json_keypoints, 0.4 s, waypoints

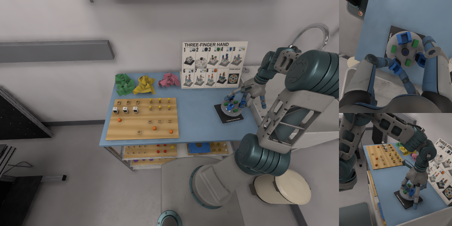R 469 -279 123, -4 4 -100, 94 -32 -5, 27, tips 0 -23 156, 97 0 156, 0 23 156, -108 0 151. Base. Head -2 57. Camera 10 161 730, 55 -2 -83, -3 -100 0
{"arm": {"points": [474.1, -283.0, 243.0, 446.9, -271.1, 124.3, 491.6, -286.4, 122.0], "thumb": [0.0, -23.1, 156.4], "index": [97.1, 0.0, 155.9], "middle": [0.0, 23.2, 156.2], "ring": [-108.4, 0.0, 150.7]}, "base": [0.0, 0.0, 0.000], "head": [-0.033, 0.987]}

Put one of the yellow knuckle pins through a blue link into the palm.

{"arm": {"points": [474.8, -283.6, 271.2, 443.7, -270.3, 152.8, 496.2, -288.4, 150.0], "thumb": [0.0, -27.9, 157.4], "index": [115.1, 0.0, 145.9], "middle": [0.0, 27.4, 157.2], "ring": [-119.4, 0.0, 142.6]}, "base": [0.1, 0.0, 0.000], "head": [-0.036, 0.985]}
